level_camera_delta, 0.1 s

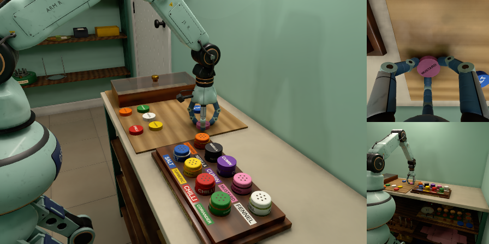R 73 471 865, 1 100 0, 11 0 99, 44, tips 0 -28 146, 27 15 146, -27 15 146. Base. Camera 494, 0 47 88, 100 0 0

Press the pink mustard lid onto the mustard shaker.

R500500500500500500484t500524489i470482483m530483484
